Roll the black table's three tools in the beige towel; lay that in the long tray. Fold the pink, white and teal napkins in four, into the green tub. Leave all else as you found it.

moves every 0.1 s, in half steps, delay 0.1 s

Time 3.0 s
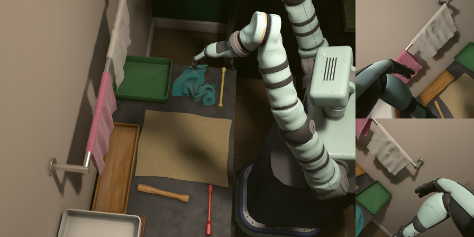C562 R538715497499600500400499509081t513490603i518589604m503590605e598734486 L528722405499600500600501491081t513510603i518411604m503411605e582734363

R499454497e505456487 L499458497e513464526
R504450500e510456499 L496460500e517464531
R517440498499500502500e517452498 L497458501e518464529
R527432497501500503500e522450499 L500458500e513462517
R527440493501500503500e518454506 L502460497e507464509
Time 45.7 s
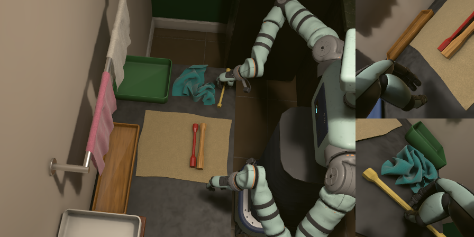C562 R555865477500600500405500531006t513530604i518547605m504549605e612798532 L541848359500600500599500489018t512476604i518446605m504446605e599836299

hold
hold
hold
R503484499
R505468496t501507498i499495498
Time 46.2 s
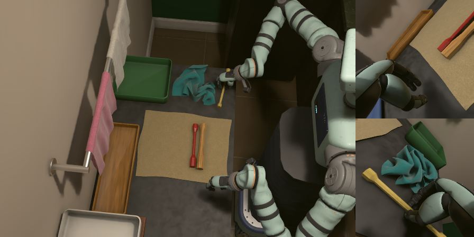C562 R555865477500600500405500531006t513530604i518547605m504548605e612798532 L541848359500600500599500489018t512476604i518446605m504446605e599836299

R506454490500498500500t501506498m500498499e492472502
R505448484500494500500
R499454469500494500500i500496498
R492462458500494500500
R487470451501494498500t502508497i500495498
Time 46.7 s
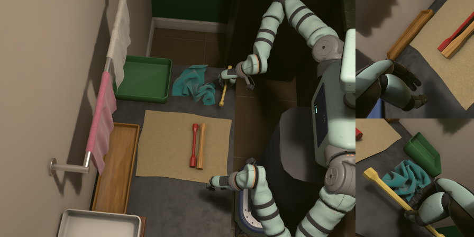C562 R555854472499600500404499528006t513529604i518547605m504548605e610793532 L541848359500600500599500489018t512476604i518446605m504446605e599836299

R486476445501494498500i500494498 L502498501
R484480444500494500500m500497499
R484484444499494502500t501508498
R486486445
R485488447500496500500
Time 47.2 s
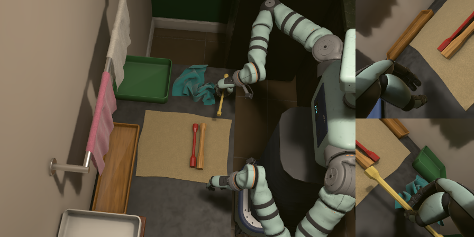C562 R550849457500600500403500522005t513530604i518547605m504548605e597797524 L541848359500600500599500489018t512476604i518446605m504446605e599836299

R481492445500494500500
R481494445499494502500
R480496447499496502500
R479498446500496500500e458504452
R476498446
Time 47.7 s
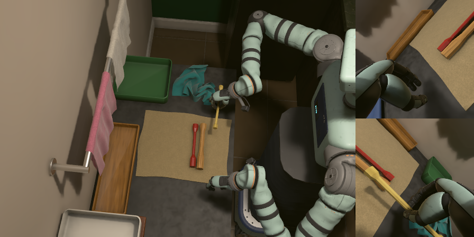C562 R544848442500600500402500518005t513530604i518547605m504548605e585801512 L541848359500600500599500489018t512476604i518446605m504446605e599836299

R474498450499496502500
R474498450499496502500
R473498452
R471500451499496502500
R471500451
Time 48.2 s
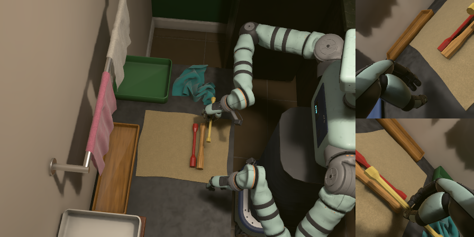C562 R536848428500600500401500516005t513530604i518547605m504548605e575802499 L541848359500600500599500489018t512476604i518446605m504446605e599836299

R473502452499496502500
R473504452500496500500
R473504452500496500500
R475506453499496502500
R482514459
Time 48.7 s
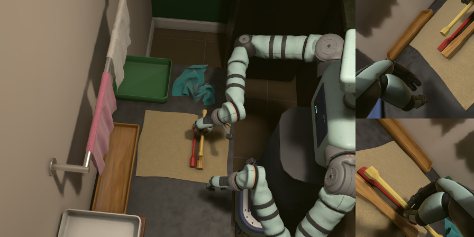C562 R528850414500600501401500512005t513530604i518547605m504548605e570804485 L541848359500600500599500489018t512476604i518446605m504446605e599836299

R488520470
R492518479499498502500
R496512486
R500506496
hold
